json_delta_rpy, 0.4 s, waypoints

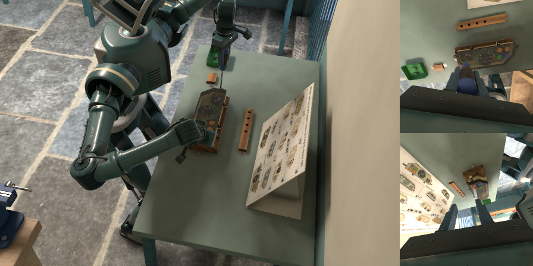R 383 -230 252, 0 67 -74, -100 1 0, 42. L 321 148 269, 2 0 -100, -24 -97 0, 29. Base. Camera 668 -1095 1256, -22 64 -74, 93 35 3

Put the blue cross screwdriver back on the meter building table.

{"right": {"position": {"x": -0.1, "y": 0.1, "z": 0.2}}, "left": {"position": {"x": 22.2, "y": -118.4, "z": -0.7}, "rotation": {"roll": -0.5, "pitch": 1.0, "yaw": 8.1}, "grip": 0.00}, "base": {"forward": 0.0, "left": -0.2, "turn_left": 0.0}}
